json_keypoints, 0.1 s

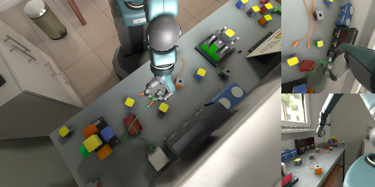R 603 -134 187, 26 -66 -70, 48 72 -50, 1, tips 18 34 106, 18 57 108, 7 44 67. Camera 686 -197 639, -25 7 -97, 34 94 -2
{"arm": {"points": [571.2, -55.1, 271.3, 597.8, -142.0, 192.2, 608.0, -126.7, 181.7], "thumb": [17.8, 34.2, 106.4], "index": [18.5, 56.7, 108.0], "middle": [6.5, 44.2, 67.1]}}

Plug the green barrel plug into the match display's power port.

{"arm": {"points": [570.1, -18.7, 261.1, 606.1, -103.4, 183.5, 613.0, -88.1, 172.6], "thumb": [17.8, 36.2, 105.4], "index": [18.8, 54.5, 106.9], "middle": [6.5, 44.3, 67.3]}}
